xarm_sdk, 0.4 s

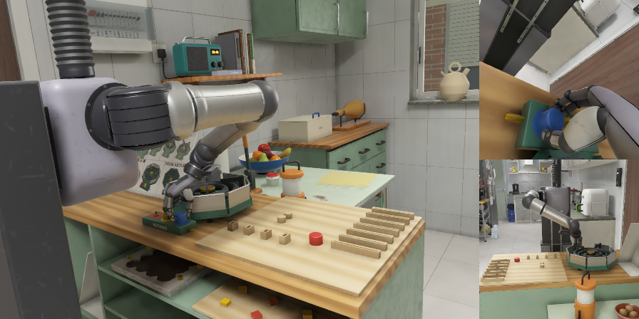R 330 99 44, -4 -2 -100, -88 48 2, 22, tips 12 22 104, 22 57 105, 5 56 104, -8 36 47. Base. Camera -286 -678 390, 74 65 -20, 65 -76 -8
arm.set_servo_cartesian([329.6, 99.0, 44.0, 178.7, -1.9, -118.8])
arm.set_gripper_position(229)
arm.move_thumb(12.4, 22.4, 103.8)
arm.move_index(21.9, 57.4, 104.8)
arm.move_middle(4.9, 56.0, 104.5)
arm.move_ring(-8.4, 35.9, 47.0)
base.move(0.0, 0.0, 0.0)

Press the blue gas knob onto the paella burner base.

arm.set_servo_cartesian([329.4, 98.3, 47.3, 178.8, -1.9, -118.7])
arm.set_gripper_position(314)
arm.move_thumb(11.6, 17.6, 104.1)
arm.move_index(22.5, 62.0, 105.1)
arm.move_middle(3.9, 60.6, 105.0)
arm.move_ring(-8.3, 35.4, 47.5)
base.move(0.1, -0.1, 0.0)
